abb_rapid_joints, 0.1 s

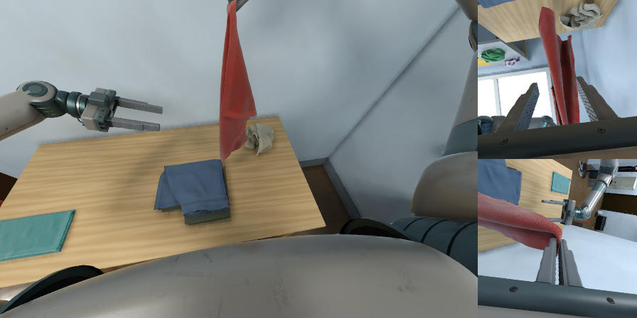R joints 108 46 -76 99 -45 65 -122, 566 -69 1426, 0 82 -57, 0 57 82, 6. L joints 77 67 -84 107 148 -51 -77, 545 191 1164, 0 -93 -37, 100 0 0, 68. Torso joints 814. Base. Head -9 57. Camera 125 -10 1525, 53 -8 -84, -15 -99 0
T_ROB_R: MoveAbsJ [107.6,45.9,-76.3,99.2,-44.6,65.4,-121.6], vmax, fine, tool0;
T_ROB_R: g_MoveTo 5.6;
T_ROB_L: MoveAbsJ [77.1,67.1,-83.7,107.2,148.4,-51.5,-77.0], vmax, fine, tool0;
T_ROB_L: g_MoveTo 68.3;
Set_torso [813.9];
Set_base [0.0,0.0,0.0];
Set_head [-8.7,57.3];

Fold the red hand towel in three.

T_ROB_R: MoveAbsJ [107.7,45.9,-76.3,99.2,-44.5,65.4,-121.6], vmax, fine, tool0;
T_ROB_R: g_MoveTo 7.1;
T_ROB_L: MoveAbsJ [75.7,67.0,-85.1,112.7,148.7,-45.1,-77.7], vmax, fine, tool0;
T_ROB_L: g_MoveTo 71.3;
